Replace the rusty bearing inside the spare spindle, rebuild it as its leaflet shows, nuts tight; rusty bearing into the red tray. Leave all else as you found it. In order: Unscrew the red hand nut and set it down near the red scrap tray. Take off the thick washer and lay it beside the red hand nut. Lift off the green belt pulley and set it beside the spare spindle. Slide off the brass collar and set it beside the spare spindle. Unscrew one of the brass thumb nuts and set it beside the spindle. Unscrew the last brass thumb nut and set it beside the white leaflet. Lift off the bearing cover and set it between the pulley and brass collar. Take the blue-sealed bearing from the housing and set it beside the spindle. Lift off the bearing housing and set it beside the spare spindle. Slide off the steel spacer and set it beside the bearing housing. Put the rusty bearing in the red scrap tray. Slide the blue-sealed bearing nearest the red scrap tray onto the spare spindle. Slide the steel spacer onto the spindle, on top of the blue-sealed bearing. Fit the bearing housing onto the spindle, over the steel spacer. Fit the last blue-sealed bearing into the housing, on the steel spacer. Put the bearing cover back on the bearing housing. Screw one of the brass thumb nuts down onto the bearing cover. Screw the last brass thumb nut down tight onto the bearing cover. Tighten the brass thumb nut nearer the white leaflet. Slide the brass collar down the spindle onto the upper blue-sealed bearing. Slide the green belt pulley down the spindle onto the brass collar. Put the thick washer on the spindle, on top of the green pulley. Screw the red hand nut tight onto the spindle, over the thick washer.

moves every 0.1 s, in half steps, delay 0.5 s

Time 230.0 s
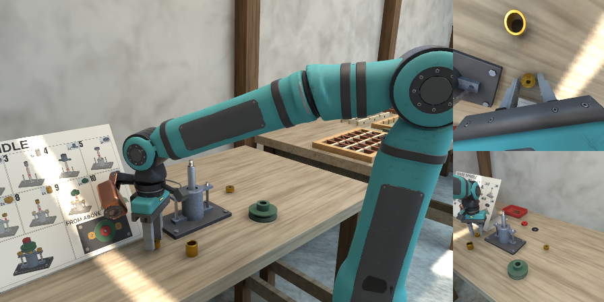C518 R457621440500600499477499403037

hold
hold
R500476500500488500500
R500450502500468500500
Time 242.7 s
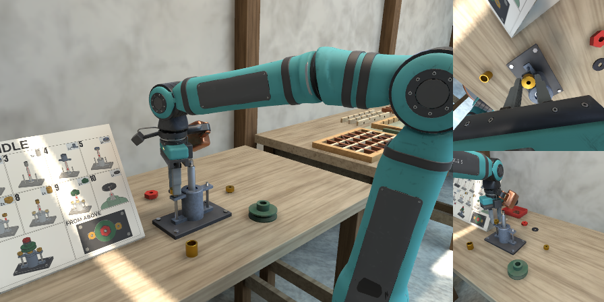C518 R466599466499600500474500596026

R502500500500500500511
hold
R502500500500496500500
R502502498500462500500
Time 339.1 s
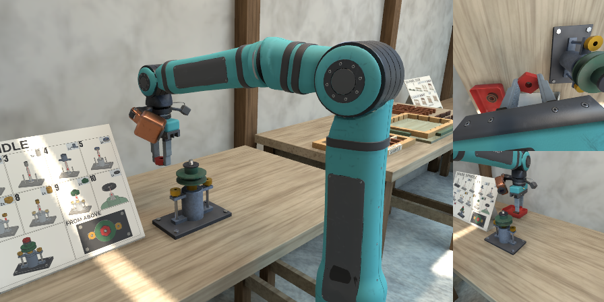C518 R455589496499600500582501442035

R552502447500476500500
R536518463500484500500
R521520479500490500500
hold
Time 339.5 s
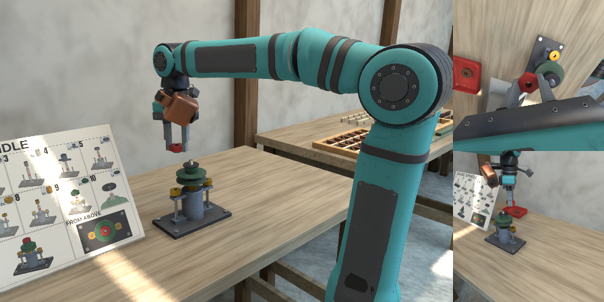C518 R468576483499600500597501475035

hold
hold
hold
hold
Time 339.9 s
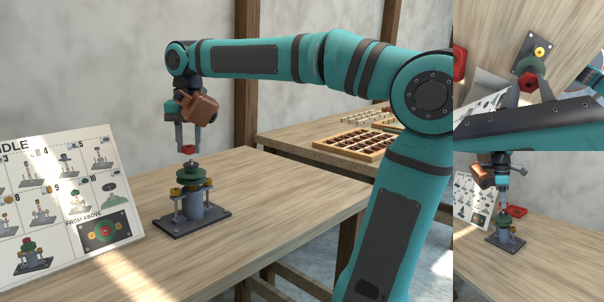C518 R476576476500600500599500489035

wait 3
R500508498
R500514498
R500520498
R500520498
hold
R502508498
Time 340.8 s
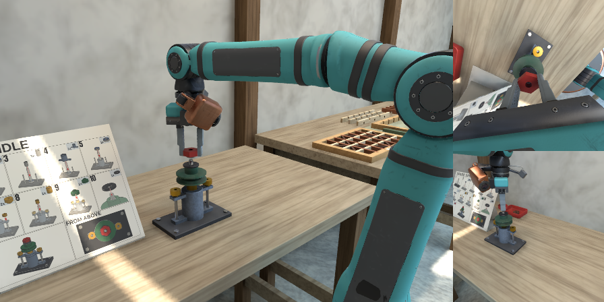C518 R476577475500600500600500490035

hold
hold
R502504498500546500500
R502504498500594500500
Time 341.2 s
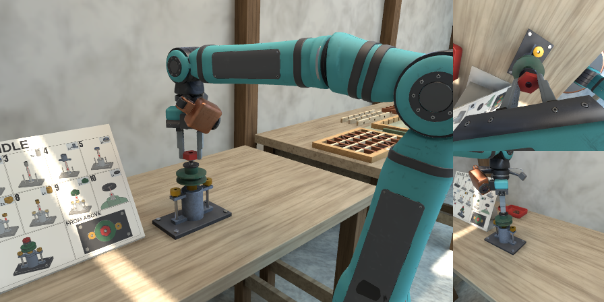C518 R476580475500600500600500490035

R502504498500634500500
R501504498500652500500
R501504497500658500500
R502504499500660500500
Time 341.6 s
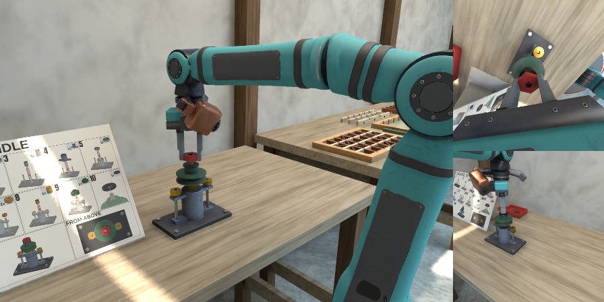C518 R476580475500600500600500490035

R501504499500660500500
R501504498500660500500
R501502498500660500500
R500502498500660500500
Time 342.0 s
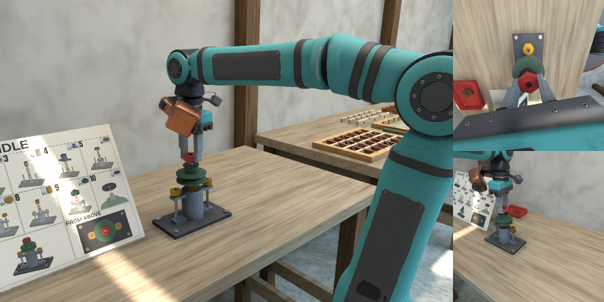C518 R476580475500600500574500433035

R500502498500660500500
R501502497500660500500
R501502497500660500500
R500502497500660500500
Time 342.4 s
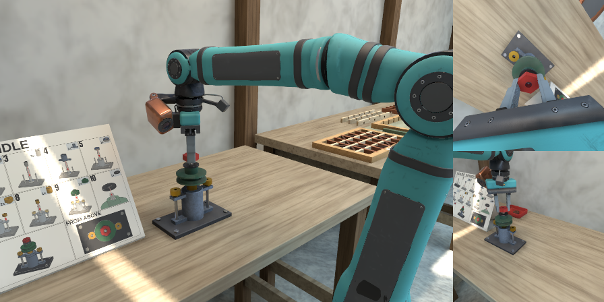C518 R476580475500600500500500400035

R500502497500660500500
R499502497500660500500
R500502498500660500500
R500502498500658500500
